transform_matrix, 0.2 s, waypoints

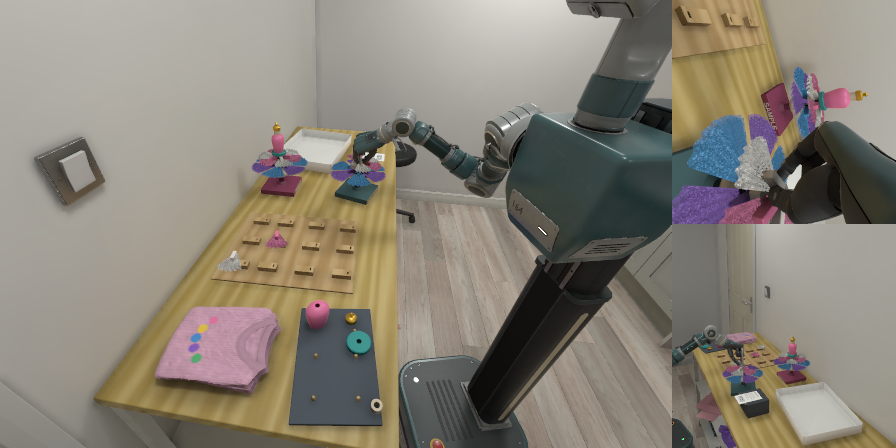R 312 -579 154, 3 -53 -84, 100 0 3, 0, tips 16 37 124, 16 57 125, 6 45 63, -10 43 56, -22 42 51. Base. Camera 526 435 634, -10 -79 -60, -99 11 2
matrix: 0.016 1.000 0.025 0.312 0.845 -0.001 -0.535 -0.579 -0.534 0.030 -0.845 0.154; gripper: 0.000; thumb: 0.016 0.037 0.124; index: 0.016 0.057 0.125; middle: 0.006 0.045 0.063; ring: -0.010 0.043 0.056; little: -0.022 0.042 0.051
base: 0.000 0.000 0.000

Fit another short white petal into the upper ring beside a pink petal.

matrix: 0.016 1.000 0.025 0.312 0.845 0.000 -0.535 -0.579 -0.535 0.030 -0.845 0.152; thumb: 0.017 0.047 0.120; index: 0.018 0.047 0.121; ring: -0.010 0.042 0.056; little: -0.021 0.041 0.052
